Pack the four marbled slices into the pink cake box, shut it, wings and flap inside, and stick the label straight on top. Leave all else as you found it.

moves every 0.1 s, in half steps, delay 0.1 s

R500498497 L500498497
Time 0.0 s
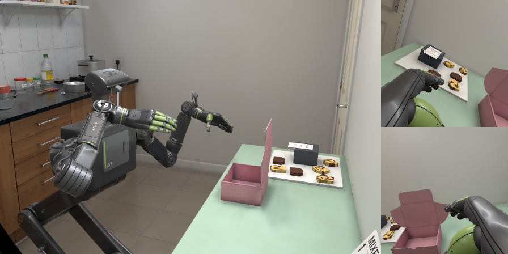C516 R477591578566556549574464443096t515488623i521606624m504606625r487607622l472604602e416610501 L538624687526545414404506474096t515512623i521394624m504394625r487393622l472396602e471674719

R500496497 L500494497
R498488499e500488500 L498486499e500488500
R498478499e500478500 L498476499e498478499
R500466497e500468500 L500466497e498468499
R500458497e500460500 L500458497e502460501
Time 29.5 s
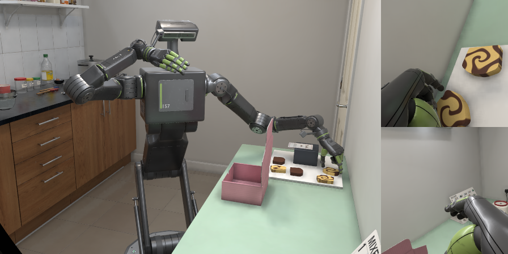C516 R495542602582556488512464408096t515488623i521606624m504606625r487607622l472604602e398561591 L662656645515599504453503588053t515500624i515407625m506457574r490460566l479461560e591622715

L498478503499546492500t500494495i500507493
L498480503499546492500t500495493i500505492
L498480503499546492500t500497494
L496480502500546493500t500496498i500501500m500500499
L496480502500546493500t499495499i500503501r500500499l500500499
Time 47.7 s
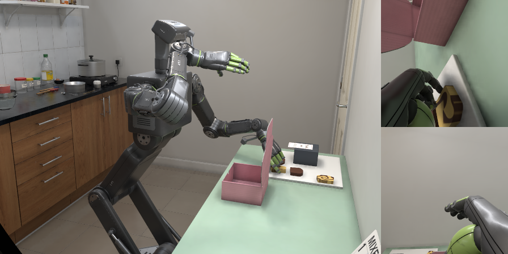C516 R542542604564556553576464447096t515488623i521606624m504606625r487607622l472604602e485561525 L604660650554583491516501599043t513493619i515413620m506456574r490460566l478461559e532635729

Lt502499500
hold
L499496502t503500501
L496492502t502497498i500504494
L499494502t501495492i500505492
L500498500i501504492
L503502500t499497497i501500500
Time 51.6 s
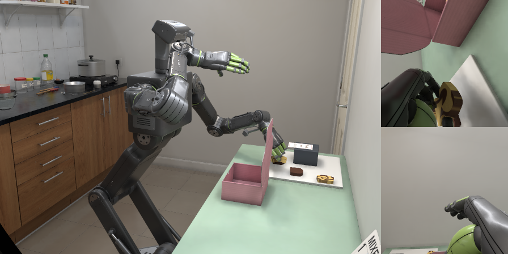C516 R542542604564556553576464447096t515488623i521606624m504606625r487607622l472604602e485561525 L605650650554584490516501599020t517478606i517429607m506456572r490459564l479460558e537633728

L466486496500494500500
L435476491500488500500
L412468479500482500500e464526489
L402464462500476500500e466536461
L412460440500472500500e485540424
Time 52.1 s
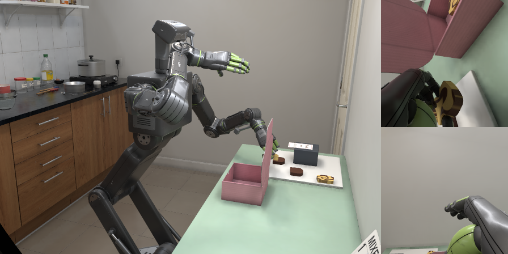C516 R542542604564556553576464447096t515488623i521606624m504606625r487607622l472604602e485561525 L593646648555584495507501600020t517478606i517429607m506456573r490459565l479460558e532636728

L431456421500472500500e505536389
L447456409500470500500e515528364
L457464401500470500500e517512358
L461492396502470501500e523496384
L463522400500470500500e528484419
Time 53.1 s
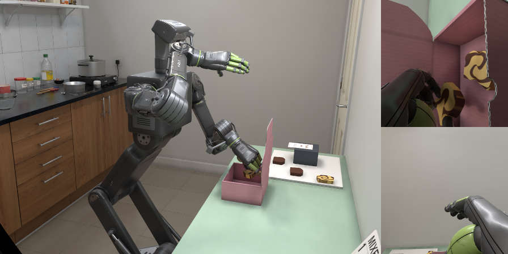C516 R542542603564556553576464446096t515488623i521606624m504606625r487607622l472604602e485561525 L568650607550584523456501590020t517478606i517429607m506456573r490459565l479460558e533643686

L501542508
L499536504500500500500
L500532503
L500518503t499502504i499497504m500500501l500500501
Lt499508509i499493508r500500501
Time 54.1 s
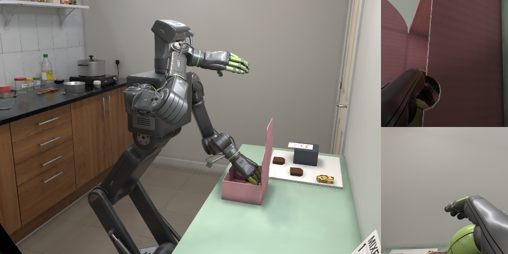C516 R542542604564556553576464447096t515488623i521606624m504606625r487607622l472604602e485561525 L568663608550583524454502589039t511490618i515415619m506456574r490459566l478460559e529645691

L498502503t503506501i500498500
L496500502t504505500
L495498504i500499500
L495496504t505502499
L496496502t505500499i500501500
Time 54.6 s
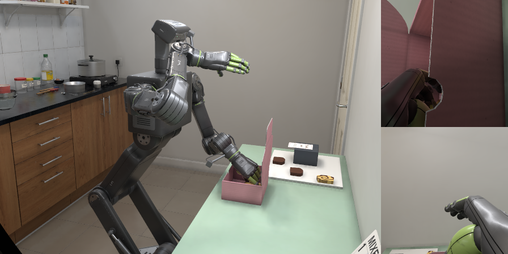C516 R542542604564556553576464446096t515488623i521606624m504606625r487607622l472604602e485561525 L568662608549584524454501589046t513496619i515412620m506456574r490459566l478460559e529645690

L497496500
Lt503498500
Lt502498500
Lt501497500
Lt500497500
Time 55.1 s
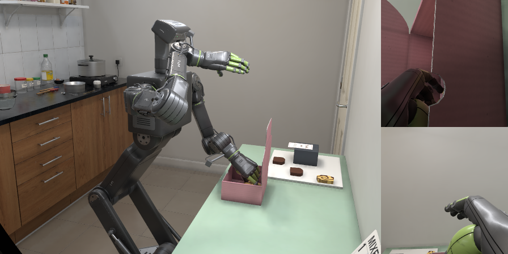C516 R542542604564556553576464447096t515488623i521606624m504606625r487607622l472604602e485561525 L568662608549584524454501589045t516495618i515413620m506456574r490459566l478460559e529645690

Lt500497500
hold
Lt500498500
Lt499499500
hold
Lt499502500
L500486503t499502501
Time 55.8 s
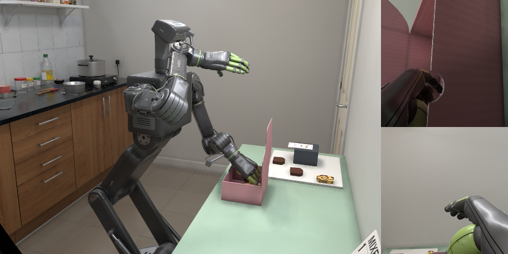C516 R542542604564556553576464447096t515488623i521606624m504606625r487607622l472604602e485561525 L568662608549584524454501589041t516490618i515413620m506456574r490459566l478460559e529645690

L505458503
L510426507t500501500
L514402512
L517400532500504500500
L520424568500512500500
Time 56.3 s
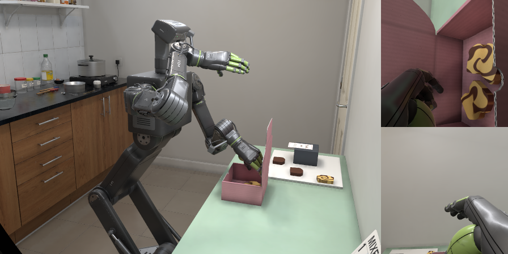C516 R542542604564556553576464447096t515488623i521606624m504606625r487607622l472604602e485561525 L570645610549584524454502589043t515493619i515413620m506456574r490459566l478460559e533643686

L523454599500516500500
L524478615500518500500
L523494619500520500500
L522498618500520500500
L533498609502520501500
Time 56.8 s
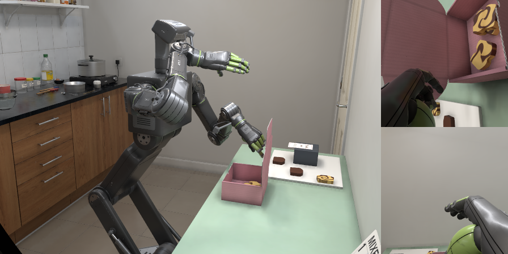C516 R542542604564556553576464447096t515488623i521606624m504606625r487607622l472604602e485561525 L577636638553584515470502595043t515493619i515413620m506456574r490459566l478460559e538639711

L557498589502524501500
L584498562500524500500
L604496527500522500500
L613498496500520500500
L614502478500520500500
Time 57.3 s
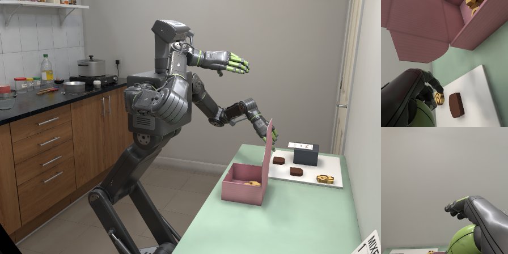C516 R542542604564556553576464447096t515488623i521606624m504606625r487607622l472604602e485561525 L601636655555584503493501600043t515493619i515413620m506456574r490459566l478460559e542621738

L609510464498520499500
L599516450498520499500
L590522439500520500500
L587526429501522498500
L581530427501520498500
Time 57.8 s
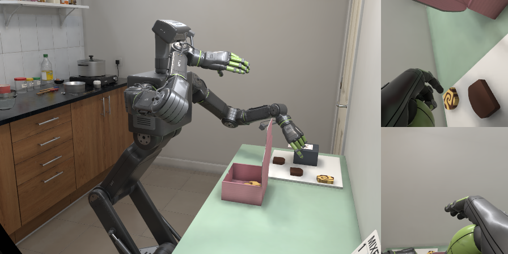C516 R542542604564556553576464447096t515488623i521606624m504606625r487607622l472604602e485561525 L627641643554584493510501599043t515493619i515413620m506456574r490459566l478460559e555619724

L576528431500518500500
L571524435498518499500
L559520444500516497500
L544518455501512498500
L522508472501508498500
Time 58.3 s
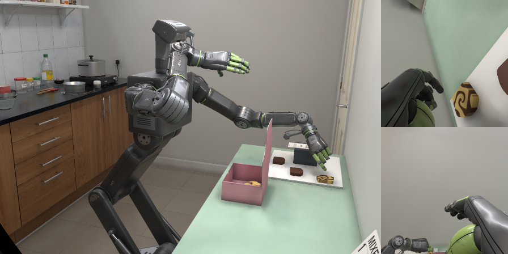C516 R542542604564556553576464446096t515488623i521606624m504606625r487607622l472604602e485561525 L648648626552584484526502597043t515493619i515413620m506456574r490459566l478460559e567612697

hold
L496498499
hold
hold
hold
L490518497500502500500
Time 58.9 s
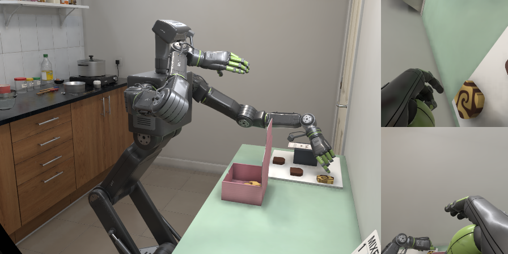C516 R542542604564556553576464447096t515488623i521606624m504606625r487607622l472604602e485561525 L650649624552583483529501596043t515493619i515413620m506456574r490459566l478460559e569609691

L483538496
L486544495500502500500
L492536497
L496528499
L499518502
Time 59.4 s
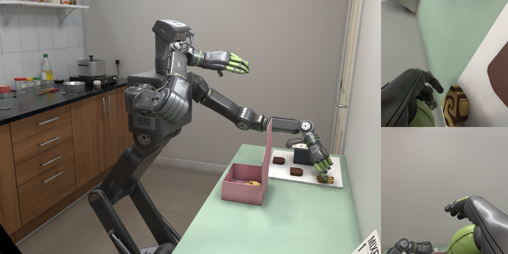C516 R542542604564556553576464447096t515488623i521606624m504606625r487607622l472604602e485561525 L648657623552584482530501595043t515493619i515413620m506456574r490459566l478460559e567612689

L499506502
hold
hold
L496494502
L496490502t501498498i500504494
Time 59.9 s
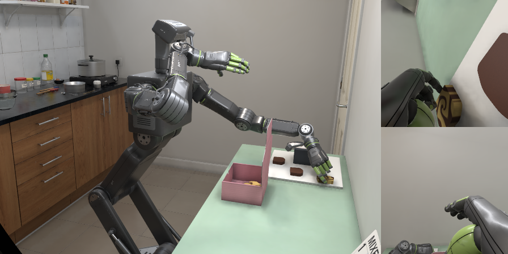C516 R542542604564556553576464447096t515488623i521606624m504606625r487607622l472604602e485561525 L647660623552584482530501595043t515493619i515413620m506456574r490459566l478460559e567612688

L499492502t500495493i500505493
L500498500t500495493i500504493
L501502498t500498499i500501500
L501506498t501496500i501505499m500500498r500500499l501500499
L501506498t500499500i500501500m500500501r500501500l501500500
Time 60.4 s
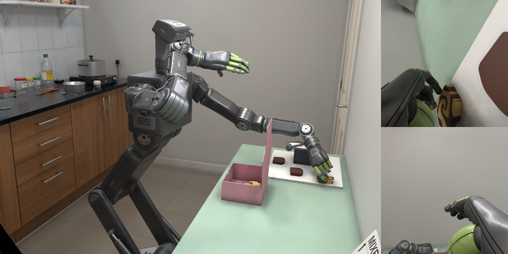C516 R542542604564556553576464447096t515488623i521606624m504606625r487607622l472604602e485561525 L648660623552584482530501595034t515487613i515420613m506456574r490459566l479460559e567612688

L500504500t500497498i500503498m500500499r500500499
L500502503t500495499i500504499m500500497r500500497l500500497
L500502503t500494499i501506499l500500497
Li501504499m500500497r500500497
Lm500500497r500500497l501500498
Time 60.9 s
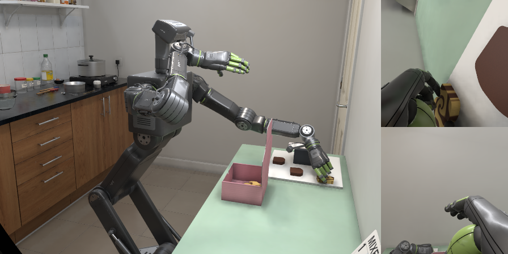C516 R542542604564556553576464447096t515488623i521606624m504606625r487607622l472604602e485561525 L649662623552584482530501595026t515482612i516425611m506456571r490460563l479460556e567611687

L497498500t501500499i500500499m500500497l501499498
Lm500500497r500500497l500499498
Li500500499m500500497l500500498
Lt500499499i500501499m500500497r500499497l500500498
L500500500t500498499i500502499m500500497l500499498
Lm500499498
L500500500i500502499r499499499l500499499
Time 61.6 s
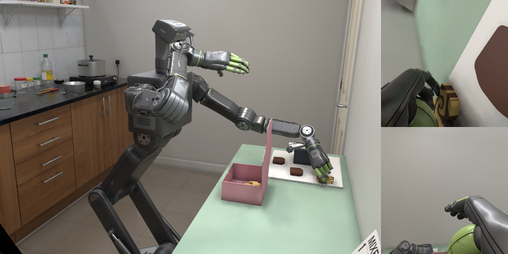C516 R542542604564556553576464447096t515488623i521606624m504606625r487607622l472604602e485561525 L649662622552584482530501595026t515481610i516425610m506456564r491459557l479459552e568611686

L500502500t501495496i501505497m500499499
Lr499499499
Li501506498r500498499
Lt501499499i500501500m500500501r500499500
Lm500501502r500500502l500501501
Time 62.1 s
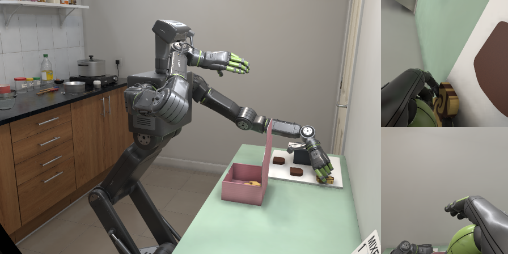C516 R542542604564556553576464447096t515488623i521606624m504606625r487607622l472604602e485561525 L649663622552584482530501595020t516477606i517429607m506455563r490458556l478458551e568610685

Lt500498500i500501500m500501503r500501503l501501502
Lt500498500m500501504r500501503l501501503
Lt500499500m500501504r500501503l501501503
Lm500500504r500501503l500501503
Li500501500m500500503
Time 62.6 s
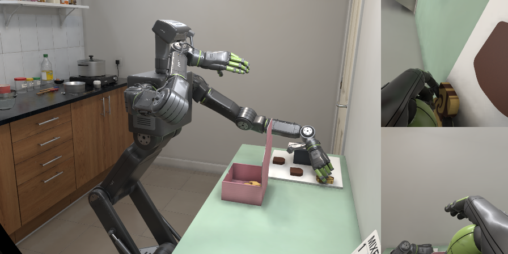C516 R542542604564556553576464447096t515488623i521606624m504606625r487607622l472604602e485561525 L649663622552584482530501595019t517477606i517430607m506456567r490459560l479460554e568610685

Lm500500502r500500502l500500502
Lm500500502r500500502
Lm500500502
Ll501500501
L496492502m500500501r500500501
L496486502
L496474502m500500501l500500501
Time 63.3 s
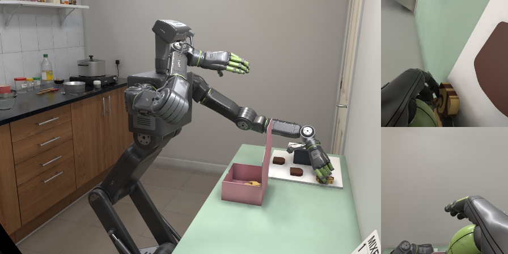C516 R542542604564556553576464447096t515488623i521606624m504606625r487607622l472604602e485561525 L649662622552584482530501595019t517477606i517430607m506456572r490459564l479460558e568611685

L497460500
L499450502
L499444502r500501501
L497456500
L496478502
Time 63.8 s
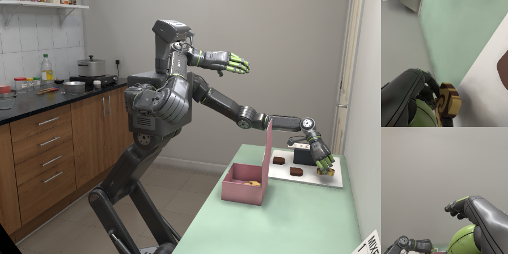C516 R542542604564556553576464447096t515488623i521606624m504606625r487607622l472604602e485561525 L649652622552584482530501595019t517477606i517430607m506456573r490459565l479460559e569609689

hold
hold
L475484519500496500500
L448470539500490500500
L429466555500486500500
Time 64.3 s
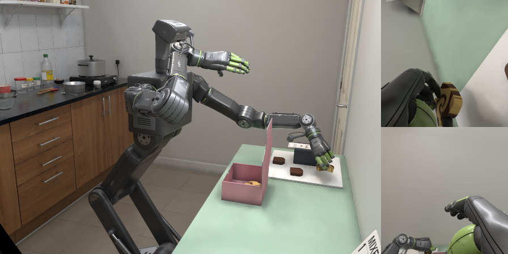C516 R542542604564556553576464447096t515488623i521606624m504606625r487607622l472604602e485561525 L647648624552584483529501596019t517477606i517430607m506456573r490460565l479460559e568611693

L421464564499484502500
L414462569499482502500
L412460572500480500500
L407462569502480501500
L402466566500478503500
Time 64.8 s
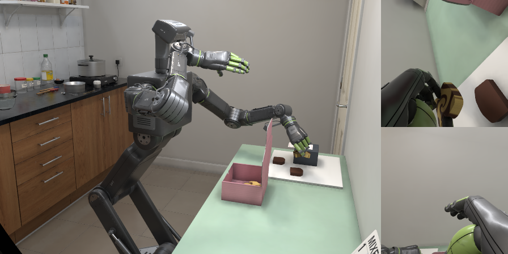C516 R542542604564556553576464447096t515488623i521606624m504606625r487607622l472604602e485561525 L626638642555583492512501599019t517477606i517430607m506456573r490460565l479460559e557619722

L394474553499478502500e447500575
L385482538500478500500e446506560
L378490519502478501500e452512537
L378496502502478501500e460524511
L392498470500476500500e483552458
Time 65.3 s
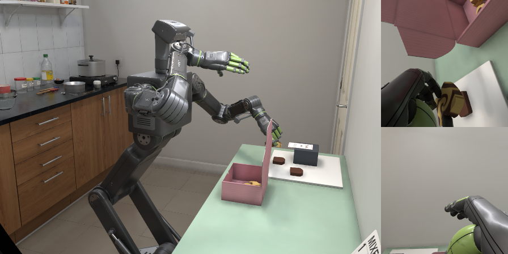C516 R542542604564556553576464447096t515488623i521606624m504606625r487607622l472604602e485561525 L593633655555583505489501599019t517477606i517430607m506456573r490460565l479460559e540621741

L415500430499474502500e510574392
L441496400500474500500e527572345
L460494383502478501500e525552326
L469496378502480501500e515530330
L469496378500480500500e506514340
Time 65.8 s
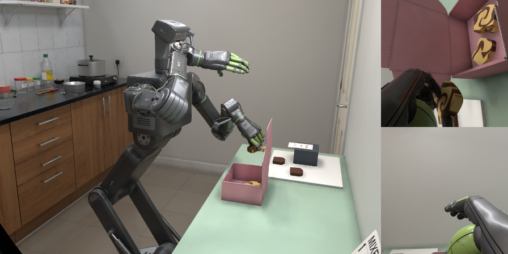C516 R542542604564556553576464447096t515488623i521606624m504606625r487607622l472604602e485561525 L575633635552584516469502595019t517477606i517430607m506456573r490460565l479460559e543635712

L471516392498480499500e490508375
L476548409498484499500
L486574444500490500500
L495586479
L500578500
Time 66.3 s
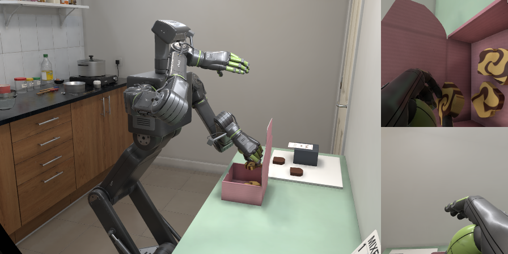C516 R542542603564556553576464446096t515488623i521606624m504606625r487607622l472604602e485561525 L569642608549584525454501589019t517477606i517430607m506456573r490460565l479460559e540639683

L499558504
L499542504
L499538504
L500528503t500501502i500499502
Lt499507507i499493507m500500501
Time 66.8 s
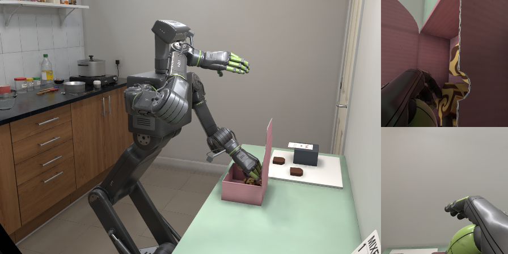C516 R542542604564556553576464447096t515488623i521606624m504606625r487607622l472604602e485561525 L569658608549584525454501589018t517477606i517430607m506456573r490460565l479460559e535643690

Lt499512510i499489509r500500501l500500501
Lt498513509i499489508
Li499491505
L499498502t498504502
Lt499502501
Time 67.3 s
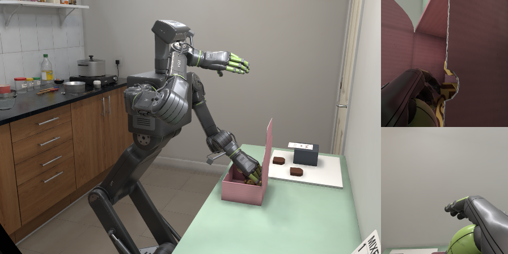C516 R542542604564556553576464447096t515488623i521606624m504606625r487607622l472604602e485561525 L569660608549584524454501589041t514492618i515415619m506456574r490460566l478460560e535643690

Lt501501501
L499496502
L497494500
L496492499
hold
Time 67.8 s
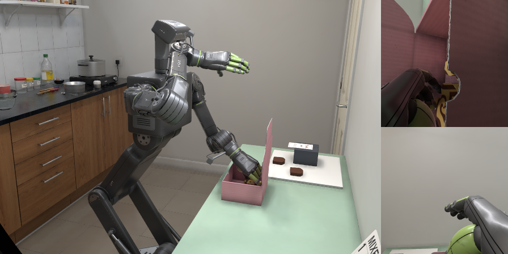C516 R542542604564556553576464447096t515488623i521606624m504606625r487607622l472604602e485561525 L569659608549584524454501589043t515493619i515414620m506456574r490460566l478460560e535643690

L496494502
L496492502
L497494500
hold
hold
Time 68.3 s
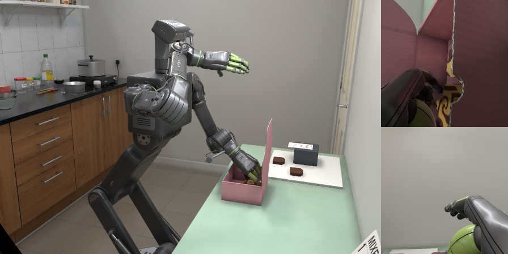C516 R542542604564556553576464447096t515488623i521606624m504606625r487607622l472604602e485561525 L568658608549584524454501589043t515493619i515414620m506456574r490460566l478460560e535643689

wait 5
L500472503
L500442503
L499416502e525482469
L499406502e531476460
L499416502
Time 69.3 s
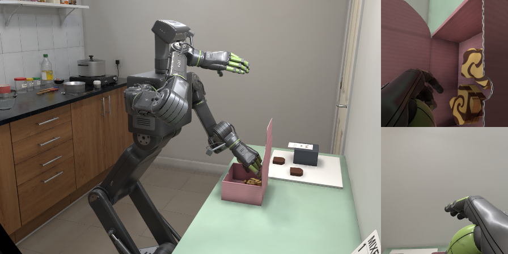C516 R542542604564556553576464447096t515488623i521606624m504606625r487607622l472604602e485561525 L568647608549584524454501589043t515493619i515414620m506456574r490460566l478460560e538641685

L499438502
L499464502
hold
hold
hold
